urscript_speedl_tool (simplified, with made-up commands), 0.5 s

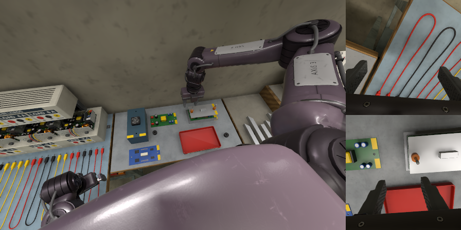R 99 577 434, 0 100 0, 99 0 17, 53. L -355 617 24, -18 98 4, -83 -13 -55, 110. Base. Camera 749, 0 85 53, 100 0 0

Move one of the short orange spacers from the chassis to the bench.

right: speedl(in_tool([0.033, 0.051, 0.050, 0.00, 0.00, 0.00]), a=5)
right: rq_move(132)
left: speedl(in_tool([0.000, -0.001, 0.000, 0.00, 0.00, 0.00]), a=5)
left: rq_move(0)
set_base([0.000, 0.000, 0.000])
